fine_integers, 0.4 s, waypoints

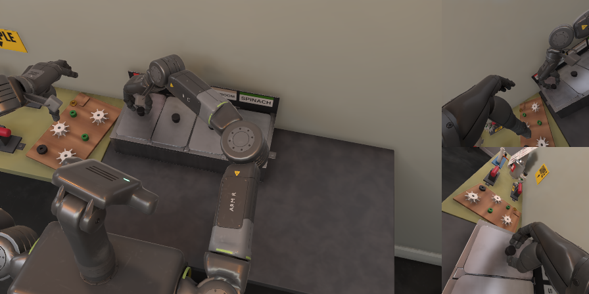R 579 137 118, -1 1 -100, 26 97 0, 25, tips 15 26 125, 25 67 126, 6 65 125, -10 43 56, -22 41 51. L 433 249 312, 26 0 -97, -97 0 -26, 96, tips 15 12 123, 21 -106 124, 4 -106 125, -13 -107 122, -28 -104 102. Base. Camera -113 -264 1077, 53 12 -84, 23 -97 1
57923,13727,11791,-4064,-31024,-98,2497,1506,2615,12464,2539,6725,12613,557,6500,12491,-991,4260,5633,-2180,4145,5124,43335,24932,31247,-20834,20851,-2749,9600,1510,1199,12309,2108,-10566,12424,400,-10620,12530,-1252,-10690,12154,-2813,-10438,10221,0,0,0

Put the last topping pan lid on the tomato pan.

54754,11802,15263,-3904,-31052,-116,3681,1513,2027,12375,2456,7285,12535,658,7319,12492,-991,4060,6333,-2174,4031,5715,43337,24934,31247,-20886,20897,-2613,9600,1510,1199,12309,2108,-10566,12423,400,-10620,12530,-1252,-10690,12154,-2813,-10438,10221,-5,-48,-3
